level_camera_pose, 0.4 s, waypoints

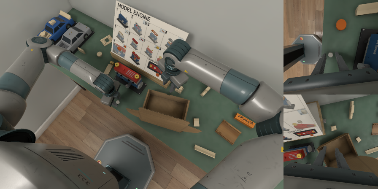R 86 657 283, 0 100 1, 59 0 -80, 38. L -206 832 269, 0 100 0, 36 0 93, 40. Base. Camera 1698, -6 94 35, 100 7 0
R521664321500600501559500420038 L448708317500600500536500593040 B500500500

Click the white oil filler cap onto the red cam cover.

R522664321500600501560501420038 L449711317500600500536500593040 B500501500
